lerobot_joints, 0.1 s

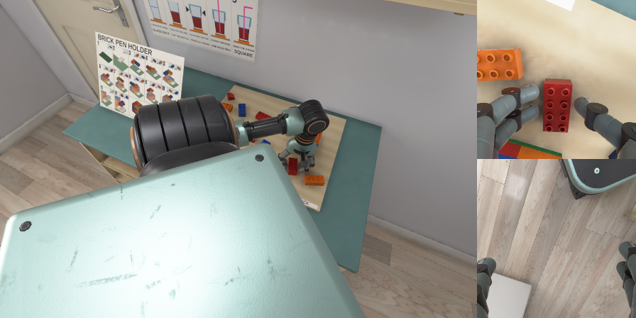R joints -27 19 100 17 -72 -67, 249 -332 654, 0 0 -100, 34 94 0, 126, tips 0 -75 146, 12 74 147, -12 74 147. L joints -4 40 107 40 -99 -16, 398 402 843, 0 0 -100, -89 46 0, 37, tips 0 28 145, 12 -26 147, -12 -26 147. Torso joints 747. Base. Head 71 55. Camera 75 68 1498, 19 54 -82, 94 -33 0
{"right_j1.pos": -27.3, "right_j2.pos": 18.6, "right_j3.pos": 99.7, "right_j4.pos": 17.4, "right_j5.pos": -72.0, "right_j6.pos": -66.6, "right_grip.pos": 100, "right_thumb_x.pos": 0.0, "right_thumb_y.pos": -74.9, "right_thumb_z.pos": 145.6, "right_index_x.pos": 11.5, "right_index_y.pos": 73.7, "right_index_z.pos": 146.7, "right_middle_x.pos": -11.5, "right_middle_y.pos": 73.7, "right_middle_z.pos": 146.7, "left_j1.pos": -3.6, "left_j2.pos": 39.7, "left_j3.pos": 106.9, "left_j4.pos": 40.4, "left_j5.pos": -99.3, "left_j6.pos": -16.5, "left_grip.pos": 29, "left_thumb_x.pos": 0.0, "left_thumb_y.pos": 27.6, "left_thumb_z.pos": 145.2, "left_index_x.pos": 11.5, "left_index_y.pos": -26.4, "left_index_z.pos": 146.9, "left_middle_x.pos": -11.5, "left_middle_y.pos": -26.4, "left_middle_z.pos": 146.5, "t1.pos": 747.4, "forward.pos": 0.0, "left.pos": 0.0, "turn_left.pos": 0.0, "pan.pos": 70.8, "tilt.pos": 55.5}

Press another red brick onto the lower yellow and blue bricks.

{"right_j1.pos": -27.3, "right_j2.pos": 18.6, "right_j3.pos": 99.7, "right_j4.pos": 17.4, "right_j5.pos": -72.0, "right_j6.pos": -66.6, "right_grip.pos": 100, "right_thumb_x.pos": 0.0, "right_thumb_y.pos": -74.9, "right_thumb_z.pos": 145.6, "right_index_x.pos": 11.5, "right_index_y.pos": 73.6, "right_index_z.pos": 146.8, "right_middle_x.pos": -11.5, "right_middle_y.pos": 73.6, "right_middle_z.pos": 146.8, "left_j1.pos": -3.9, "left_j2.pos": 38.6, "left_j3.pos": 105.7, "left_j4.pos": 39.1, "left_j5.pos": -98.2, "left_j6.pos": -17.5, "left_grip.pos": 22, "left_thumb_x.pos": 0.0, "left_thumb_y.pos": 24.3, "left_thumb_z.pos": 145.2, "left_index_x.pos": 11.5, "left_index_y.pos": -20.4, "left_index_z.pos": 147.0, "left_middle_x.pos": -11.5, "left_middle_y.pos": -22.1, "left_middle_z.pos": 146.6, "t1.pos": 747.4, "forward.pos": 0.0, "left.pos": 0.0, "turn_left.pos": 0.0, "pan.pos": 70.8, "tilt.pos": 55.5}
